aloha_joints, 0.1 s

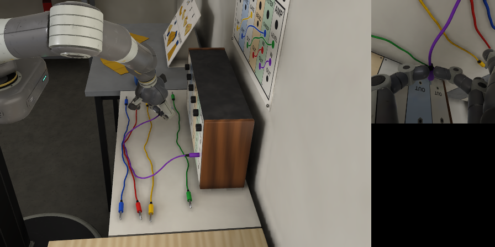R joints 40 69 64 126 -110 41 -55, 515 209 84, 20 35 -92, -70 70 12, 6, tips 0 -18 159, 30 95 176, 0 10 161, -30 95 176. Torso joints 839. Camera 563 -949 835, 3 82 -57, 100 -2 3
[0.693, 1.200, 1.119, 2.196, -1.922, 0.724, -0.958, 0.04, 0.000, -0.018, 0.159, 0.030, 0.095, 0.176, 0.000, 0.010, 0.161, -0.030, 0.095, 0.176, 0.839]

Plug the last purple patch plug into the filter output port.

[0.808, 1.163, 1.131, 2.270, -2.050, 0.780, -0.716, 0.00, 0.000, -0.003, 0.149, 0.030, 0.094, 0.176, 0.000, -0.013, 0.145, -0.030, 0.095, 0.176, 0.837]
